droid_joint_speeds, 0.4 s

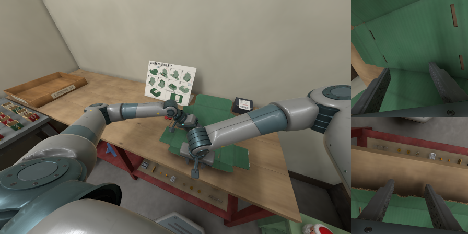R joints 96 1 -111 124 -107 75 -59, 403 69 34, 19 1 -98, -9 100 -1, 60. L joints 57 49 -70 115 -106 52 -122, 582 97 42, 25 -63 -74, 13 78 -62, 76. Torso joints 664. Base. Head 26 43. Camera 124 38 595, 66 32 -68, 44 -90 0

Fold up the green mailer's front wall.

[0.07, 0.00, 0.00, 0.01, -0.13, 0.06, 0.04, 0.53, 0.00, 0.00, 0.00, 0.00, 0.00, 0.00, 0.00, 0.39, 0.000, 0.000, 0.000, 0.000, 0.00, 0.00]
